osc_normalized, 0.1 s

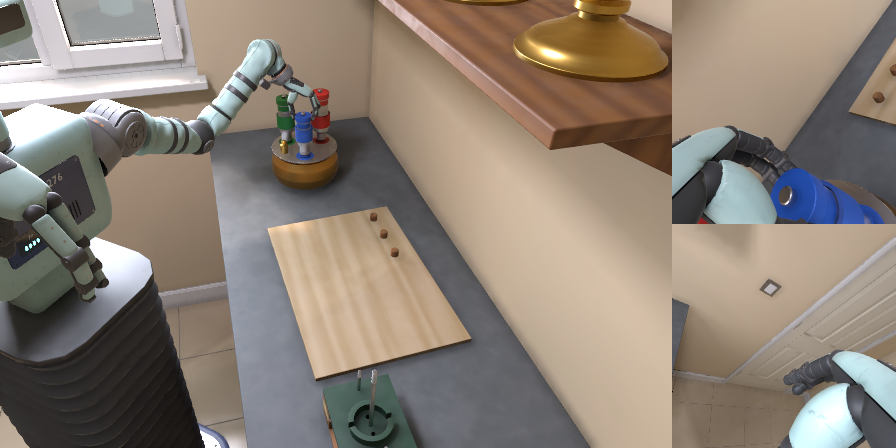R 496 -260 632, 0 0 -100, 100 0 0, 81, tips 13 -10 103, 18 89 104, 3 90 105. L 190 751 247, 1 0 -100, -89 -46 -1, 38, tips 12 -13 104, 22 -63 105, 5 -63 105. Base. Camera 841 -446 920, -33 71 -62, 91 42 0

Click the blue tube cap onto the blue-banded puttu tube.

[0.000, 0.000, 0.000, 0.000, 0.000, 0.000, -1.00, 0.000, 0.000, 0.000, 0.000, 0.000, 0.000, 0.000, 0.000, 0.000, 0.000, 0.000, 0.000, 0.000, 0.000, 0.000, 0.44, 0.000, 0.000, 0.000, 0.000, 0.000, 0.000, 0.000, 0.000, 0.000, 0.000, 0.000, 0.000]
